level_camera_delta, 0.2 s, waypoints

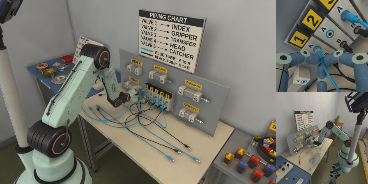R 39 685 1016, 70 28 66, -9 95 -31, 9, tips 0 -13 133, 11 6 133, -10 6 133. Base. Camera 799, 0 55 84, 100 0 0

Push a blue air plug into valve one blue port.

R502500501500500500491t500502500i496498500m505497500
